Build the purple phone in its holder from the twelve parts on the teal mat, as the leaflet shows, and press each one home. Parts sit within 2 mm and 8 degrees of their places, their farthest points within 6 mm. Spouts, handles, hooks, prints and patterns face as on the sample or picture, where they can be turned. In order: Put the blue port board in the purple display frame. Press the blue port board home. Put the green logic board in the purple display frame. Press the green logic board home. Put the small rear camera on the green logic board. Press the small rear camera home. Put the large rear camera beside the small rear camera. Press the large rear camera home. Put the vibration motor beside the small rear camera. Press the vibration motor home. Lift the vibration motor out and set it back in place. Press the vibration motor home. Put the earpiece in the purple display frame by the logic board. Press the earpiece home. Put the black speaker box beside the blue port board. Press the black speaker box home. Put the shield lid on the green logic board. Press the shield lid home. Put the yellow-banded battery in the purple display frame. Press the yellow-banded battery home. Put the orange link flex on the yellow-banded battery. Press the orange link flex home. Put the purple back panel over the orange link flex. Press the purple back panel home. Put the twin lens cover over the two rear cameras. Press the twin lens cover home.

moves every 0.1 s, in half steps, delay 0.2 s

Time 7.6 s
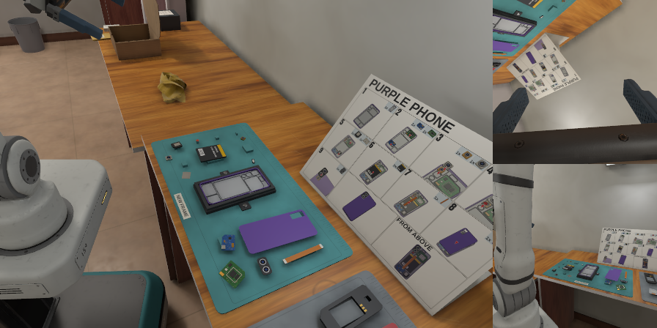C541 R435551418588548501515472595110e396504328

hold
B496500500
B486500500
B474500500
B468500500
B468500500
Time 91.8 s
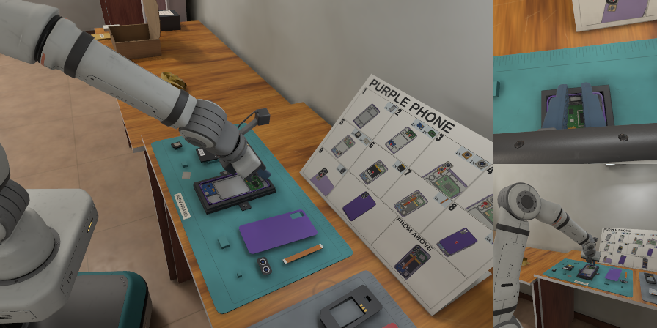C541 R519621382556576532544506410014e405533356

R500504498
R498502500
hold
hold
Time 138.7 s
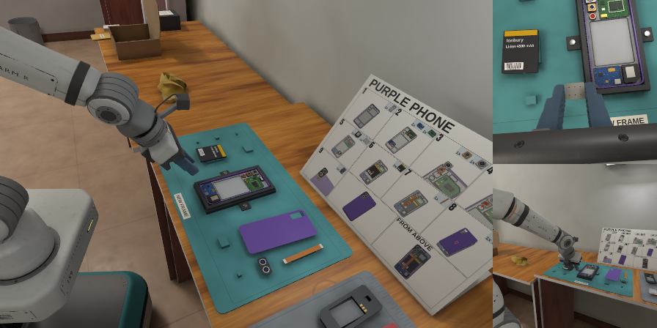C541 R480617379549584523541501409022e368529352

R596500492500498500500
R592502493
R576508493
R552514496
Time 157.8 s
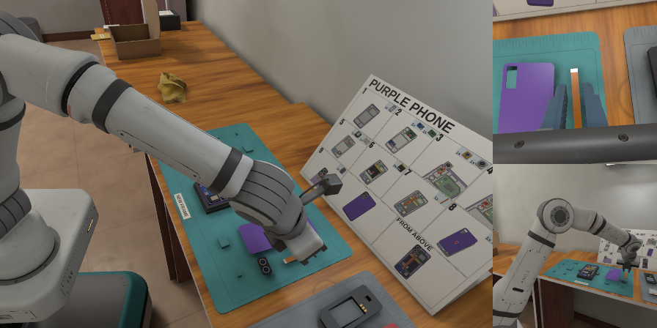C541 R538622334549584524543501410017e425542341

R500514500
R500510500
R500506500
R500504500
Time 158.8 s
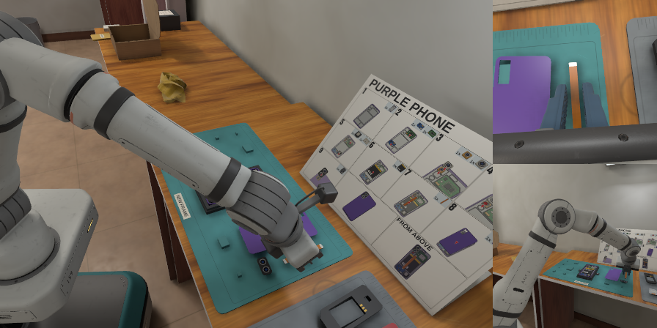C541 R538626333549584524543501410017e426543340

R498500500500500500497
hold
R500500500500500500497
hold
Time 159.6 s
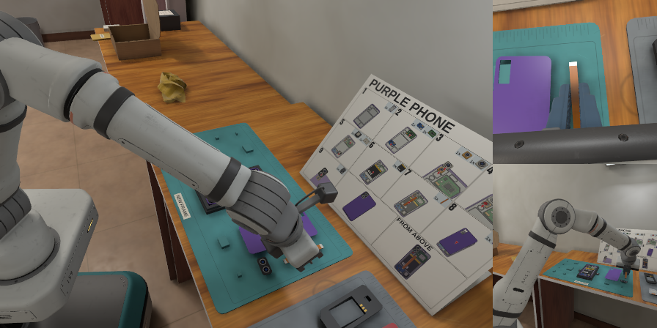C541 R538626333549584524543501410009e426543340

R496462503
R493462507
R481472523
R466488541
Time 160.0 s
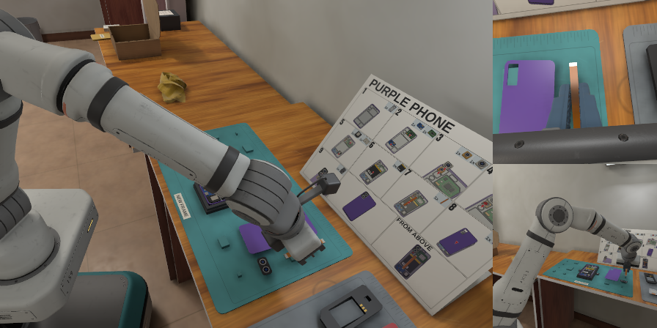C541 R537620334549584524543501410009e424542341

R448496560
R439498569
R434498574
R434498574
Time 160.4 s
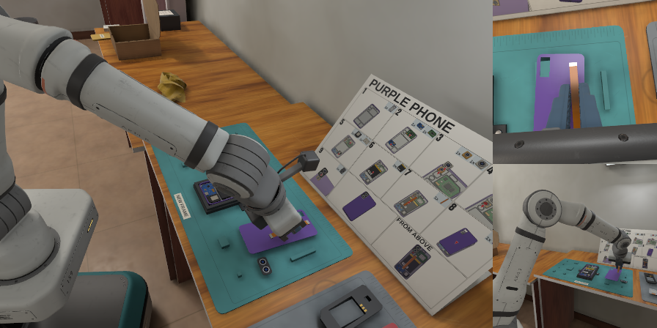C541 R529617344549584524543501410009e416537345

R434498574
R436498574
R436500576
R438500574500500502500
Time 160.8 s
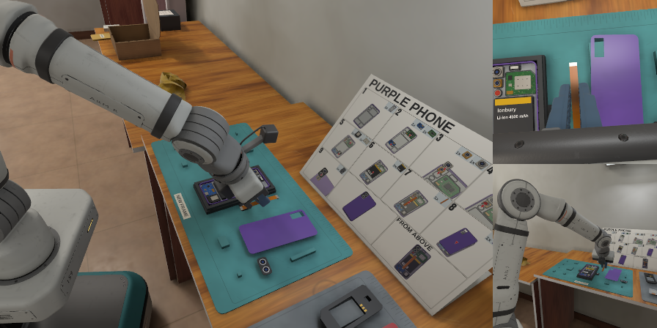C541 R514617359549584524543500410009e403532351

R448506560
R460512544
R477514526
R491512509
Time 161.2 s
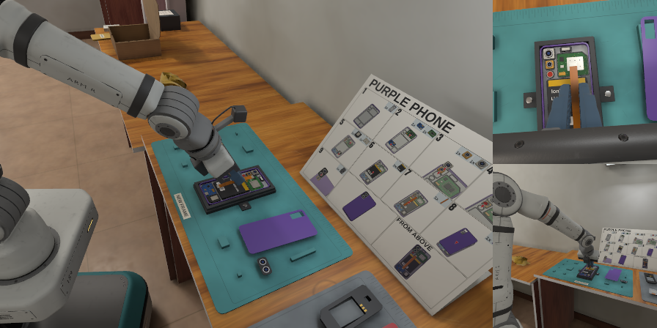C541 R502618373549584524543501410009e391530354

R498510502
R500504500
hold
hold
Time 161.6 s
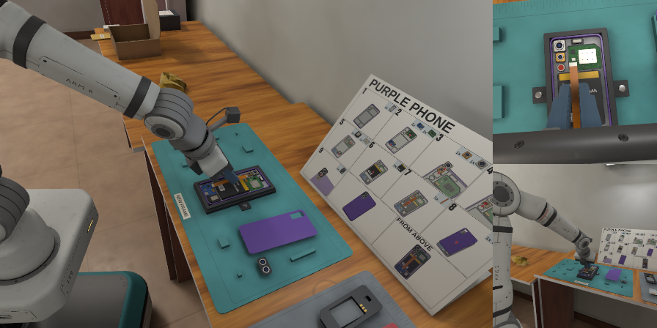C541 R500621376549584524543501410009e390530354

R500504500
R500510500
R500512500
R500510500
R500506500
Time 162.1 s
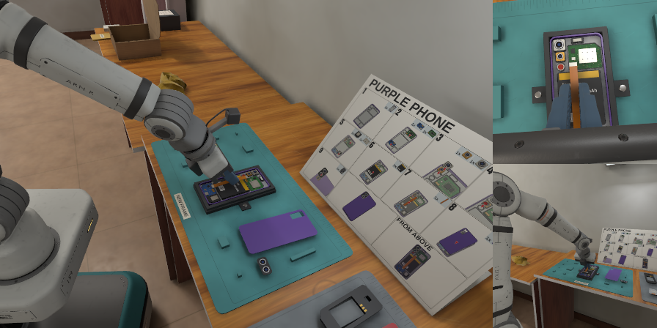C541 R500621376549584524543501410009e390530354

R500504500
hold
R500500500498500500500
hold
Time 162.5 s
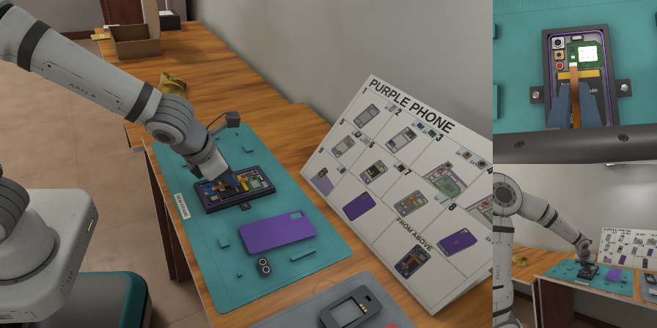C541 R500623376549584524543501410009e391530354

hold
R500500500500500500504
hold
hold
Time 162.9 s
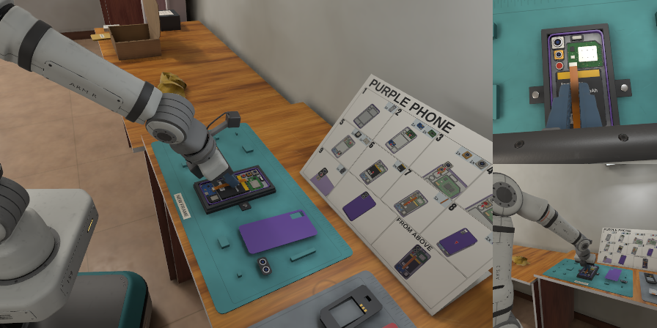C541 R501623376549584523543500410009e391530354

hold
R500498500
R500494500
R500490500
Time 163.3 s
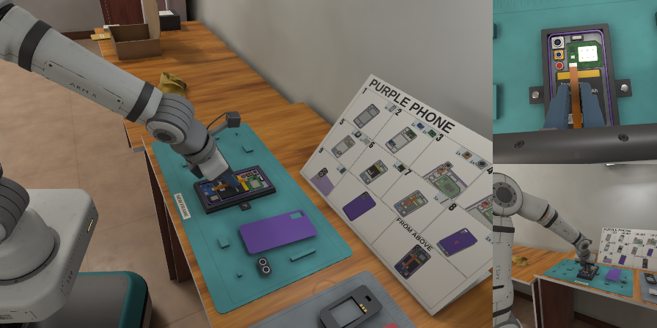C541 R501623376548584523543500410013e392530354

R500490500
R500494500500500500497
hold
hold
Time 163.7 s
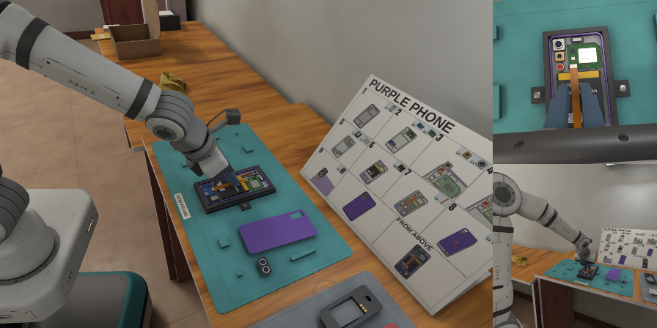C541 R501622376548584523543500410013e391530354

R500498500502500500497
hold
R500500500500500500497
hold
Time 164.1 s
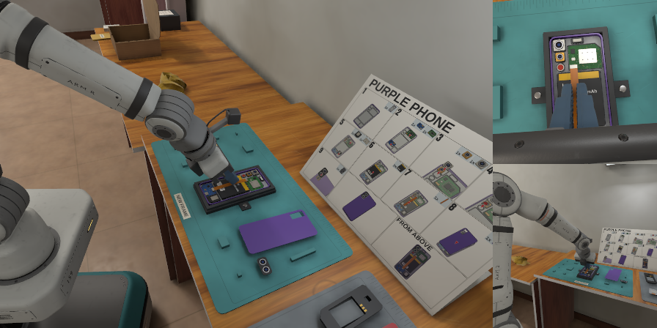C541 R501621376549584524543501410004e391530354

hold
hold
R500504500
R498510500
R498516500
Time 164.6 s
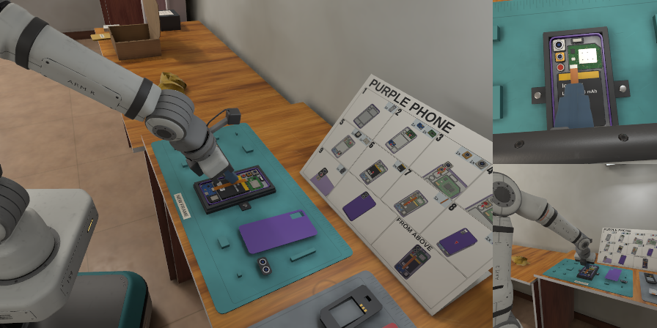C541 R501621376549584524543501410000e391530354

R500518500
R500524500
R500532500
R502536500499500504500
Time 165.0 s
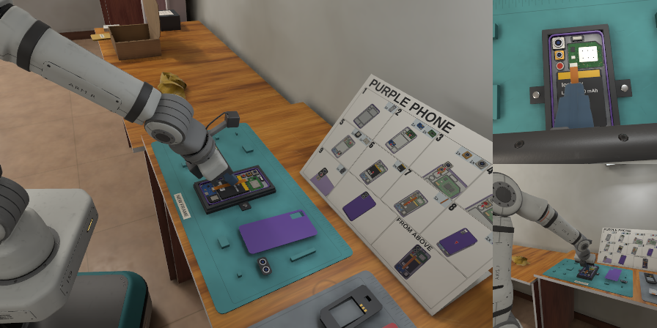C541 R500623376549584524543500410000e391530354

R502538500
hold
hold
R500526500
R500514500
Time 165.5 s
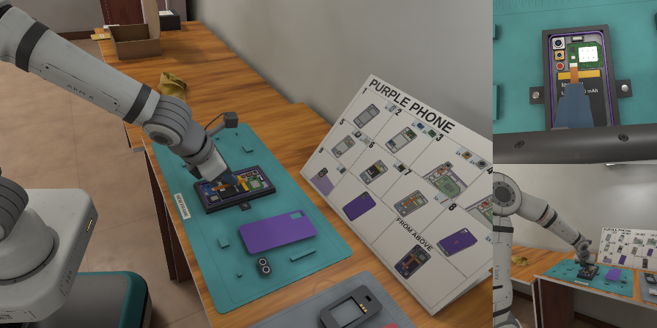C541 R501623376551583524543500410000e392530354

R500502500
R500492498
R500486498
R500484500
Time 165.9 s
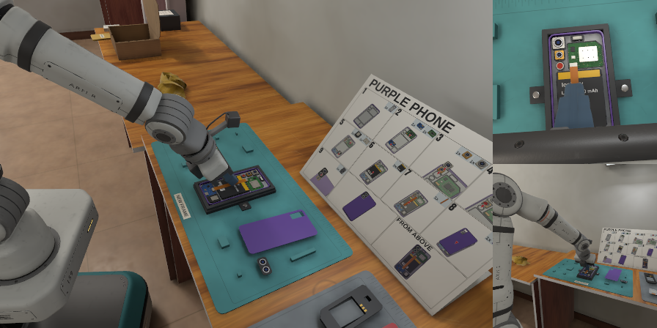C541 R501623376548584524543501410000e391530354

hold
R500496500
hold
hold
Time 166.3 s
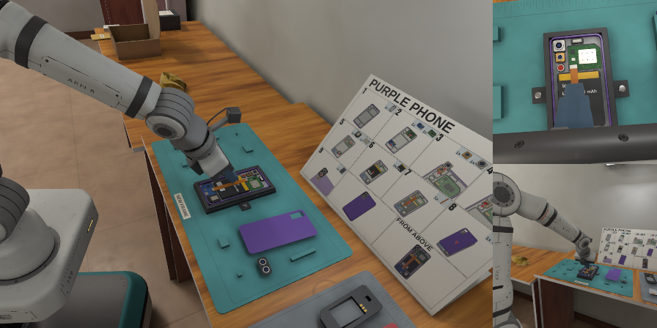C541 R501621376548584523543501410000e390530354

R502492498
R507486491
R519484475500502500500
R532490457500506500540
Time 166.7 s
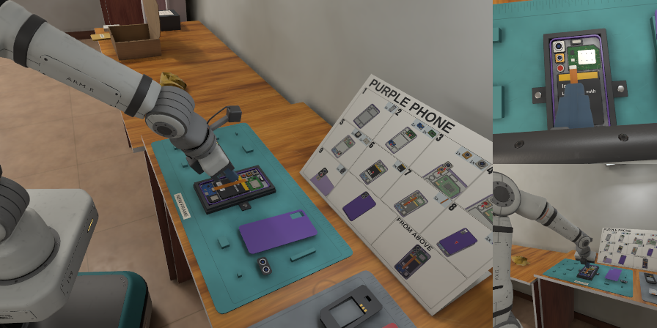C541 R501619375548584523543501410000e390530354

R544494441500506500540
R549498432500506498540
R552500430502508498540
R552500430500508500540
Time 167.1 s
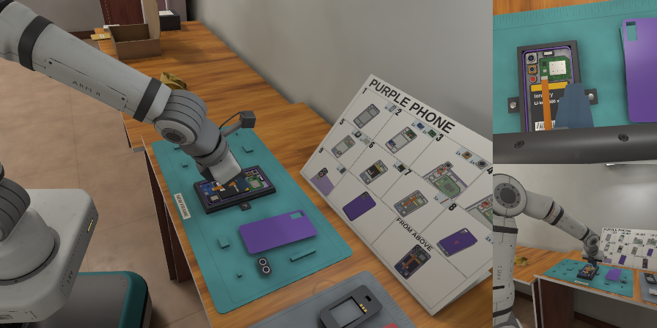C541 R508617365549584522540501408000e394530353

R551500432500508500540
R545504437500506498540
R534510453500506498540
R520516473500504500540
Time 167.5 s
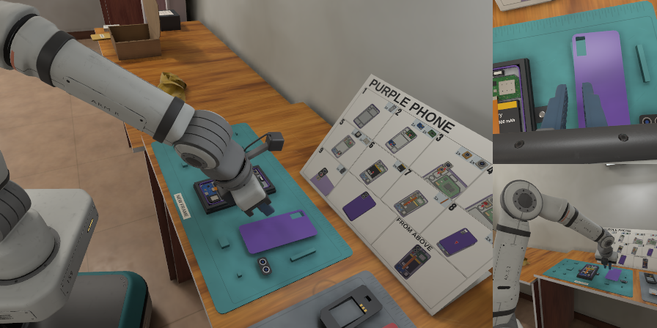C541 R519617351550584520535501406021e404533350

R510516488500502500540
R503516495500500500534
hold
hold
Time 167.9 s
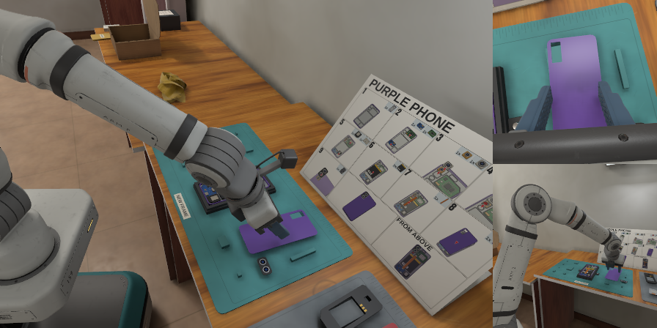C541 R523620345551584519533501406057e410535348

R498500500
hold
hold
hold
R500508500
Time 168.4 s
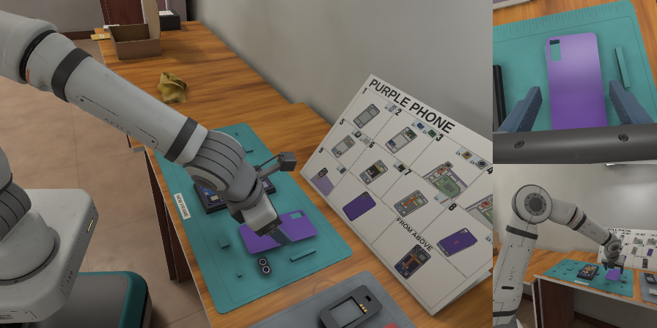C541 R523621345551584519533501406077e410535347

R502516500500498498500
R502518500
R502516500500496500500
R500512500
R500506500
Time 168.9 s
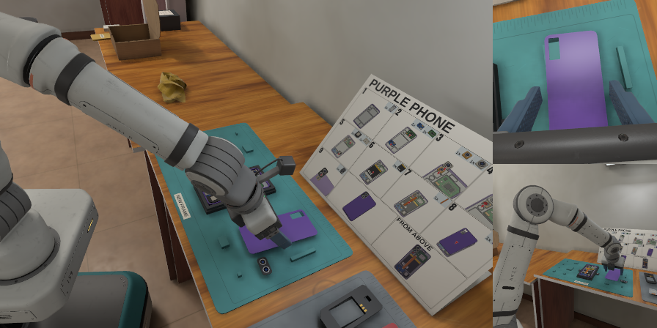C541 R524624345551584519534501406077e411535347

hold
R500500500500500500497
R500500500500500500496
hold
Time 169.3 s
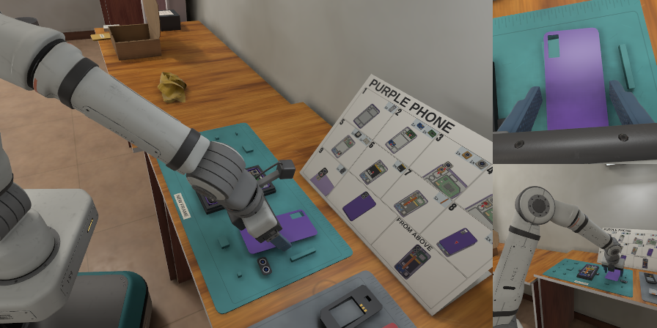C541 R524625345551584520535501406077e412536347

R500498500500500500497
hold
R500500500500500500497
hold
